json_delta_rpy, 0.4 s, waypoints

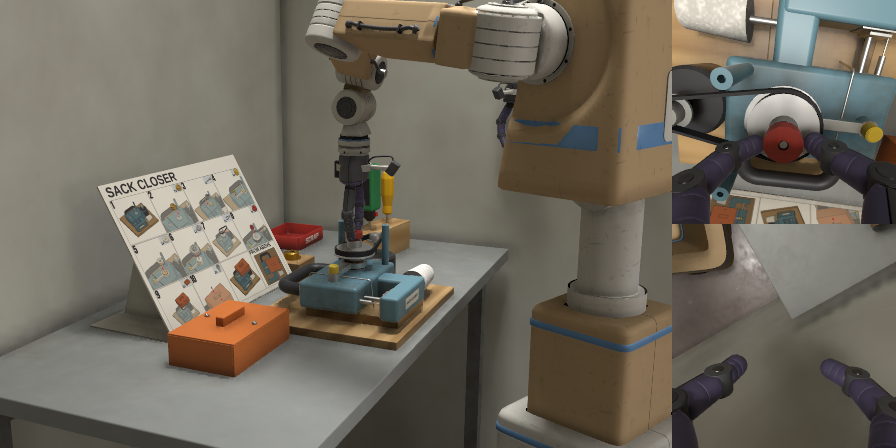R 484 -397 250, 5 -2 -100, 99 -14 5, 58, tips 0 -38 146, 0 37 147. L 439 169 141, 0 0 -100, -55 83 0, 30, tips 0 24 145, 0 -23 146. Base. Camera -679 1217 512, 72 -65 -23, -67 -74 0

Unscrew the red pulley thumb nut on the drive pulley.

{"right": {"position": {"x": -0.1, "y": 0.2, "z": 0.1}, "thumb": {"thumb_x": 0.0, "thumb_y": -0.2, "thumb_z": -0.3}, "index": {"index_x": 0.0, "index_y": 0.6, "index_z": 0.2}}, "left": {"position": {"x": -0.5, "y": -0.2, "z": 0.1}, "rotation": {"roll": 0.0, "pitch": 0.1, "yaw": -51.3}, "grip": 0.25, "thumb": {"thumb_x": 0.0, "thumb_y": -0.2, "thumb_z": -0.1}, "index": {"index_x": 0.0, "index_y": -0.8, "index_z": 0.0}}}
